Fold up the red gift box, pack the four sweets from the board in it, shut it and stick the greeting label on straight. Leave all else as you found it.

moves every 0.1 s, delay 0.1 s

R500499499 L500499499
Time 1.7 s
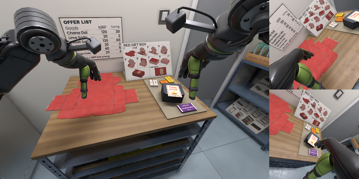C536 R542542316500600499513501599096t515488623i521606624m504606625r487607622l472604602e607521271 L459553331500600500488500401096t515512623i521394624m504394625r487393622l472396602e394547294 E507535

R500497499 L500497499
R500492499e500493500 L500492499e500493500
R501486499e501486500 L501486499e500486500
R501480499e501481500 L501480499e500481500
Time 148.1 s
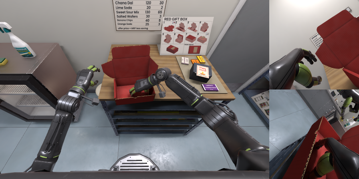C552 R510639350496598520400498491089t513494625i521600625m506598626r490541563l479539557e583596289 L447603356514564576488577437046t515484624i524423625m506423626r490460566l479461560e415620239 E500552

L501501532500505500500t500495500i500505500m500506500
L502501535500505500500t500496500i500505500m500506500
L505501529500503500500t500496500i500505500m500506500
R505518498 L510500515t500496500i500505500m500506500
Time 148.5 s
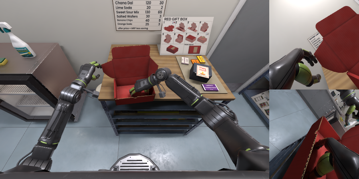C552 R510639350496598520400498491089t513494625i521600625m506598626r490541563l479539557e583596289 L447603368518564575485577438032t515478624i524430625m506432626r490460566l479461560e411616249 E500552

L514499502500499500500t500495500i500505500m500506500
L512500493500497500500t500495500i500505500m500506500
L509501489500496500500t500495500i500499500m500506500
L510501489499495500500t500495500m500506500
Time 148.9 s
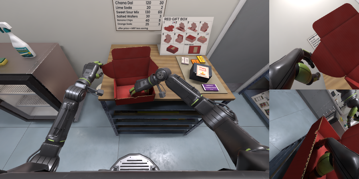C552 R510639350496598520400498491089t513494624i521600625m506598626r490541563l479539557e583596289 L451603368517564575487577438020t515472625i524435625m506439626r490460566l479461560e416618251 E500552

L513500491499495501500t500495500m500506500
L517500489500495501500t501494500m500506499
L521500486500496500500t502497499m500501499e527509486
L526500484t505484495i499507498m500505496r500500498l500500499e518506487
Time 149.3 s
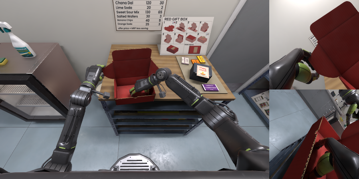C552 R510639350496598520400498491090t513493624i521599625m506598626r490541563l479539557e583596289 L456603363511564576491577436016t511471625i524432625m506447625r490460566l479461560e428623246 E500552

L527500486t506473489i499514496m499510494r500500497l501500497e512504490
L528500490t505469485i498517495m499514492e512503494
L527500494t503478489i499511496m499511494r500500497l501499497e511502498
R501500501500500500500 L500500502t502485493i499509497m500508496r500500497l501499497e499500500
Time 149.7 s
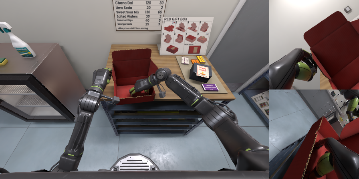C552 R510639350496598520400498491090t513494624i521599625m506598626r490541563l479539557e583596289 L467603357510564576492577436000t517449617i522441623m505455620r490460563l479461557e435625242 E500552

Lt501487493i499510496r500500497e495499500
L495500502500500500500t501485492i498511496m499505498r500500497l500500498
Li498512496m500505498r500499497l500500498
Ll500500498
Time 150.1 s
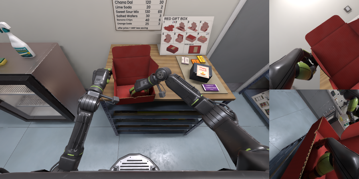C552 R510639349497598520400498491088t515495625i523599625m506598626r490541563l479539557e583596288 L465603357510564576492576436000t517447617i522441623m505459619r490460560l479460554e434625241 E500552

Lt502486492i499514495m499505498r500499498l500499498
R500502499 Lt502485492r500499498
R501507498499499500500 L499499500l500499499
R503515497498499500500 L496499500500500501500r500499499l500499499e489498503
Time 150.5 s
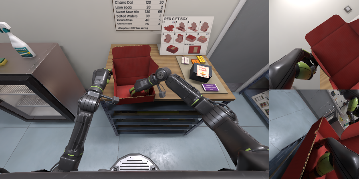C552 R510639349496598520400498491089t514495625i523599626m506598626r490541563l479539557e583596288 L465603357510564576492577436000t518447618i524442624m505460619r490458557l478459552e434625241 E500552

R504518496 L504499498t501484491i497514495r500499499e492499503
R504518497 L518500496e503501502
L519500498r499499499e507501501
Lt502483490
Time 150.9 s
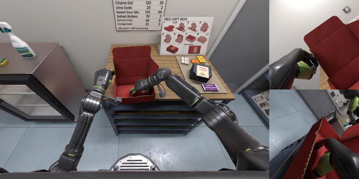C552 R510639350496598520400497491089t512494624i521598626m506598626r490541563l479539557e583596289 L469603356510564576492577436000t518447618i524442624m505460619r490458556l478458551e433625243 E500552

L503500501i497514494
hold
Rm500501500
L500501501
L498503486t501491495i498509496m500498500r500500501l500500501e489500486
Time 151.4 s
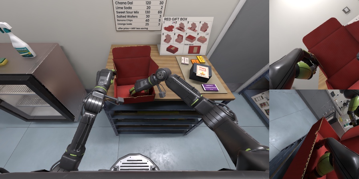C552 R510639350496598520400497491089t512494624i521598626m507598626r490541563l479539557e582597289 L470603356510564576492577436000t518447618i523442624m505460619r489457556l478458551e434625243 E500552

Rt503503501i503500500 L495507465t498514504i500494500m502482505r500501504l501501503e482500465
Rt503504501m500499500 L496506461t498534506i501485501m503466506r501502508l501502507
Rr500500499l500500499 L498502472t497541506i501480501m502462506r500501505l500502504
R504515498 L496500481499500500500t498531503i500482501m499475502
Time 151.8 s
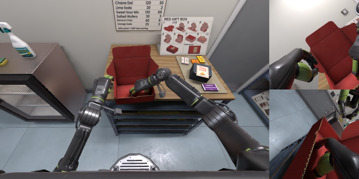C552 R510639350496598520400498491089t512494624i521598625m507598626r490541563l479539557e583596289 L468605343510564576492577436018t516467623i524431625m508436625r490459562l479460556e430625231 E500552

R504512498t503503501 L490500485497501501500m498488500r500500502l500500502e489496484
R503505499m500501500 L475499486494502501500e468490490
R501496501500498500500t503501500l500500501 L460497485491502501500m500498500r500500502e444480495
R494493509506497501500i502499501r500500501 L458495486490502502500r500500502l501500501e439474497
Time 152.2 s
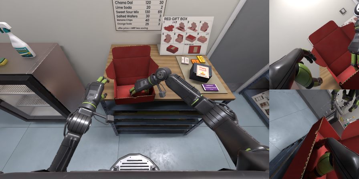C552 R510639349497598519400499491088t513496625i522600625m507598626r490540562l479539556e582596289 L460604334511569572490572432056t515489625i523417626m506417625r490459564l478461558e422622223 E500552

R485494519513496503500 L463495487491503502500l501500501e448471496
R480498524517495503500t500498500i500501500m500501500r500500502l500500502 L468495488493502501500r500501501e455469493
R480499525518495503500t500498500 L469496488493502502500e459466491
R483500526516497503500r500500502 L469496488493502502500e462463490
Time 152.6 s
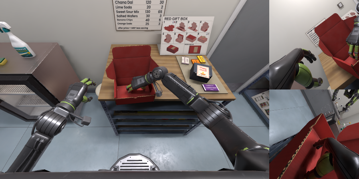C552 R503638359492592538401498484089t515495625i524599626m507599626r491540564l478539558e579596290 L444603328511578562485563424057t515489625i523417626m506417625r490459566l479461559e399610220 E500552

R486500526513498502500 L469496489493501501500
R491499526508500502500 L470496489493501501500
R496498526503503501500 L471497490493502502500
R499499525501505500500l501500501 L472496490494502502500
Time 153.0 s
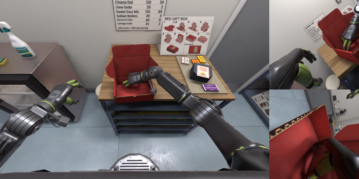C552 R498638371489585551402498482090t515494625i524600626m507599626r491540566l478539559e571596293 L431602323511584552482554418057t515489625i523417626m506417625r490460566l479461559e383592215 E500552

R500498525501505500500 L473496490494502502500
R500499525500505500500 L472496489493501502500
R499499525500505500500 L473496490493501501500e494476487
R499498517 L481497493496501501500e499489491
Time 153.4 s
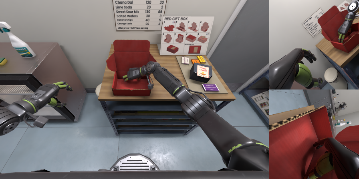C552 R498638383493585552401498490090t515494625i524600626m507599626r491540566l479539560e562591298 L418601319511590543478544413057t515489625i523417626m506417625r490460566l479461559e376575209 E500552

Le500497497
R502499500 L500498498
R502499499
hold
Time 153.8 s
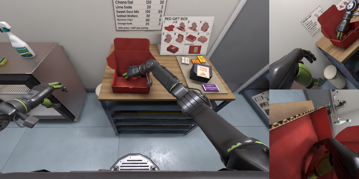C552 R498638386494585552400498491090t515494625i524600626m507599626r491540566l479539560e558588300 L415600318511591541477542412057t515489625i523417626m506417625r490460566l479461559e375572206 E500552

hold
hold
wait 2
R503498498 L501498497
hold
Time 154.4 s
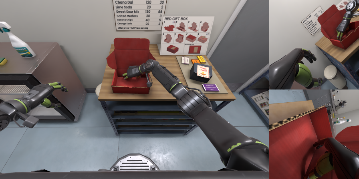C552 R497637386494585552400498491090t515494625i524600626m507599626r491540566l479539560e558588300 L415600317510591541477542412057t515489625i523417626m506417625r490460566l479461559e375572206 E500552

hold
hold
R501479489 L501499499
R501460478
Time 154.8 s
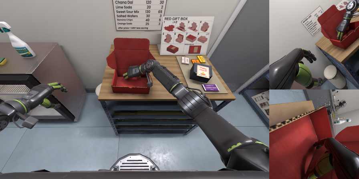C552 R498636385494585552400498491090t515494625i524600626m507599626r491540566l479539560e559588300 L415600317510591541477542412057t515489625i523417626m506417625r490460566l479461559e376572205 E500552

R502454474
R503455474500501501500
R506459474499502502500
R510465472498504503500
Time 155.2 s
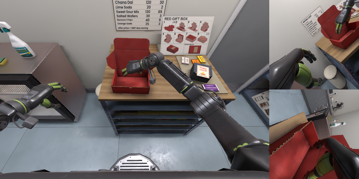C552 R498617375494585553400497492090t515494625i524600626m507599626r491540566l479539560e571588298 L415600317510591541477542412057t515489625i523417626m506417625r490460566l479461559e376572206 E500552

R519474470496508505500
R527482469495511508500
R532488468495513510500
R533490467495514510500
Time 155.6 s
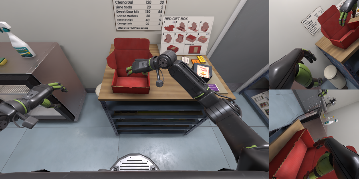C552 R507607361492587549401488506090t515494625i524600626m507599626r491540566l479539560e584590292 L415600317511591541477542412057t515489625i523417626m506417625r490460566l479461559e376572206 E500552

R533490467494514510500
R532490468494513510500
R533491469494514510500
R534493470494514510500 L501499499
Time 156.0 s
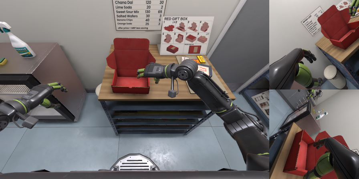C552 R521603347488589544407474527090t515494625i524600626m507599626r491540566l479539560e599595278 L415600317510591541477542412057t515489625i523417626m506417625r490460566l479461559e375572206 E500552

R533495474494514510500
R532496478494513509500e528493465
R532498480494513509500
R532499481494514510500
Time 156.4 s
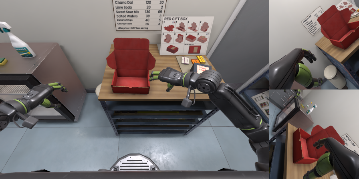C552 R535601336484591539420465549090t515494625i524600626m507599626r491540566l479539560e612594262 L415600317511591541477542412057t515489625i523417626m506417625r490460566l479461559e375572206 E500552

R533499481495514510500
R533499481495513509500
R532499481494513509500
R530499482495513509500
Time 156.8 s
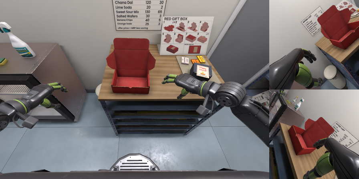C552 R549600328478591536438459567090t515494625i524600626m507599626r491540566l479539560e623587244 L415600317511591541477542412057t515489625i523417626m506417625r490460566l479461559e375572206 E500552

R518499489497508505500
hold
R500500500
hold
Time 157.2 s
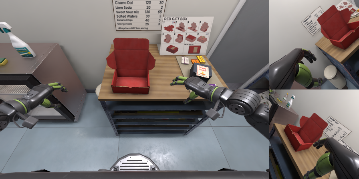C552 R555600324475590535448457574090t515494625i524600626m507599626r491540566l479539560e627581233 L415600317510591541477542412057t515489625i523417626m506417625r490460566l479461559e375572206 E500552

hold
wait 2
R500500500
R500500501
hold
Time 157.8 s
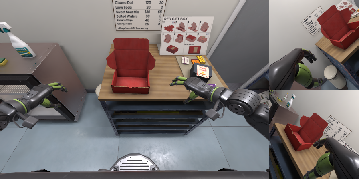C552 R555600324475591534447458574090t515494625i524600626m507599626r491540566l479539560e627581233 L415600317510591541477542412057t515489625i523417626m506417625r490460566l479461559e375572206 E500552

R500500500
hold
hold
B501498502
B503491506
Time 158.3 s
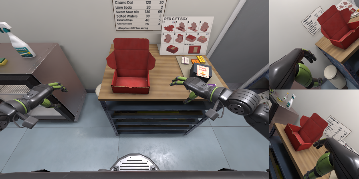C552 R555601324475591534447458574090t515494625i524600626m507599626r491540566l479539560e627581233 L415600317510591541477542412057t515489625i523417626m506417625r490460566l479461559e375572206 E500552

B507480513
B511470520
B514461526
B517454530
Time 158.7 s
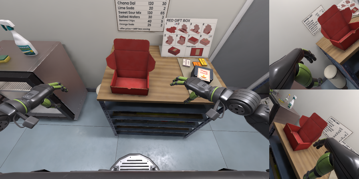C552 R556600324476591535447458574090t515494625i524600626m507599626r491540566l479539560e627581231 L416600317511590541477543413057t515489625i523417626m506417625r490460566l479461559e374572208 E500552

B519448534
B521444538
B522441540
B523441540
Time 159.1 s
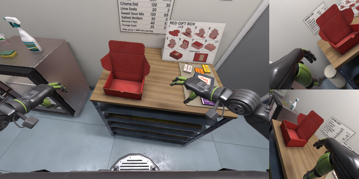C552 R555600324475591534447458574090t515494625i524600626m507599626r491540566l479539560e624581230 L415600317510590541477543412057t515489625i523417626m506417625r490460566l479461559e372572208 E500552

B522442539
B521445537
B519449534
B517455530
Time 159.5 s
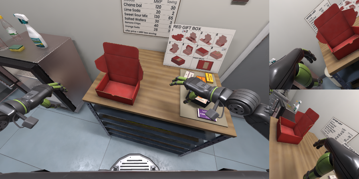C552 R554601324475591534448458574090t515494625i524600626m507599626r491540566l479539560e624581230 L414600317510591541477542412057t515489625i523417626m506417625r490460566l479461559e371572207 E500552

B513463525
B510472519
B507482513
B503492506
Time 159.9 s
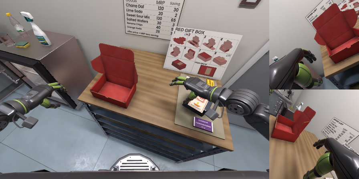C552 R554601324475591534448458574090t515494625i524600626m507599626r491540566l479539560e625581232 L414600317510591541477542412057t515489625i523417626m506417625r490460566l479461559e372572206 E500552

hold
hold
hold
hold
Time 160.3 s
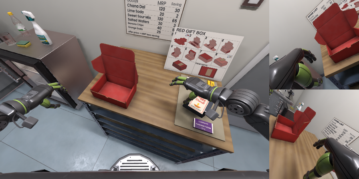C552 R555600324475591534447458574090t515494625i524600626m507599626r491540566l479539560e628581233 L415600317511591541477542412057t515489625i523417626m506417625r490460566l479461559e376572206 E500552

hold
hold
hold
hold
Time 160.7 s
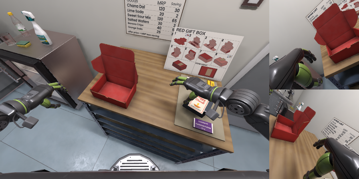C552 R555601324475591534447458574090t515494625i524600626m507599626r491540566l479539560e627581233 L415600317510591541477542412057t515489625i523417626m506417625r490460566l479461559e375572206 E500552

hold
E486502
E461505
E435508
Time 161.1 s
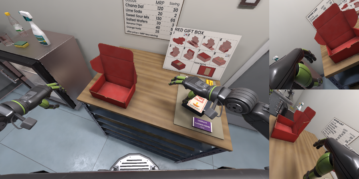C552 R552600326474591534445458572090t515494625i524600626m507599626r491540566l479539560e627581237 L412600315509591541480542412057t515489625i523417626m506417625r490460566l479461559e376572203 E498552

E427509
E442507
hold
hold
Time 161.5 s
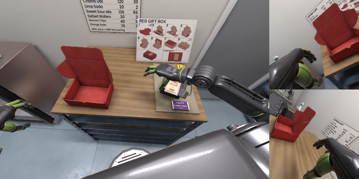C554 R523600337466591525428458554090t515494625i524600626m507599626r491540566l479539560e620580272 L391599288497591542505542410057t515489625i523417626m506417625r490460566l479461559e387571170 E482554

hold
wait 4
Rt500499500i500502499
Rt500491497i499511495m499507497r499499505l500499502
Rt498481492i498521489m499513494r498510530l500500517
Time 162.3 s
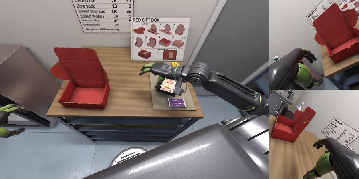C554 R520600337465591524426458552092t515493624i524601625m507600626r490540566l479539560e618580275 L390599285496591542507542410057t515489625i523417626m506417625r490460566l479461559e389571167 E480554

Rt500475486i498522487m498523488r496548548l496523541
Rt501479485i498518487m498522487r498585532l492566535
Rt500489490i499511491m499514491r499572509l488580506
Rt500496495m499508494l491559482
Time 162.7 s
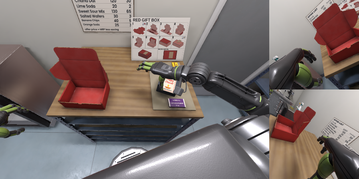C554 R520600337465591524426458552096t515466610i521626610m504625612r487604616l473583606e618580275 L390599285496591542507542410057t515489625i523417626m506417625r490460566l479461559e389571167 E480554

Rt500498498m500504497r500515492l499525482
Rt501500500i500499501m500501500r500506497l503505495
R509502509500497497500t500508507i500488510m500488510r500491508l505493507
R521505524500492493500t500512509r500489509
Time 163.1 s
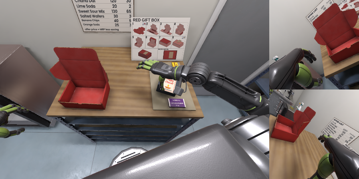C554 R520600337466591524425458552096t515464607i521629608m504629610r487628607l470622586e618580275 L390599285496591542507542410057t515489625i523417626m506417625r490460566l479461559e389571167 E480554

R530507534501489491500t500512508i500487509m500487509r500488509l501493507e507465516
R533507537501489491500t500508505i500487508m500487508r500488507l500491507e498488514
R532506536501488491500t500505503i500488507m500488506r500488506l500490508
R531506534501488490500t500503502i500489506m500488504r500488504l500489508
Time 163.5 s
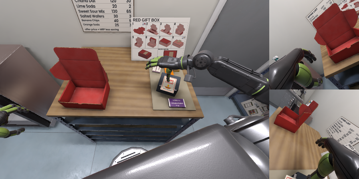C554 R533603352475595520413469539096t515478617i521612621m504611623r487611619l472611597e620569281 L390599285496591542507542410057t515489625i523417626m506417625r490460566l479461559e389571167 E480554

R531507534501488490500t500503502i500489503m500488501r500489501l501490506
R530507533501488490500t500506504i500490502m500488501r500489500l501491505
R530507534501488490500t500508504m500494500r500495500
R531507535501489490500t500513504i500495500m500496500r500496500
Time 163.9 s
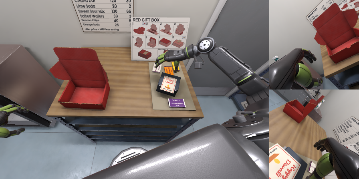C554 R548607367486597518404482521096t515483621i521598626m504596625r487596621l472599605e613575290 L390599285496591542507542410057t515489625i523417626m506417625r490460566l479461559e389571167 E480554

R531507534501489490500t500513503l500497501
R530507533501488490500t500509501
R522505524501491492500t500506500
R510501510t500501500m500499500
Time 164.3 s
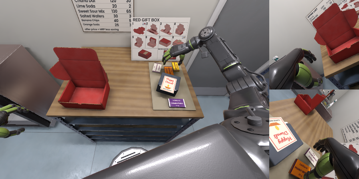C554 R561610382496599517400495504081t515497624i521593626m504594625r487594621l472595607e602576304 L390599284496591542507542410057t515489625i523417626m506417625r490460566l479461559e389571166 E480554

Rt500505501i500497500m500498500
Rt500501500i501500500m500500501l500498501
Rt500501500i500501500m500501500
Rm500501500l500499501
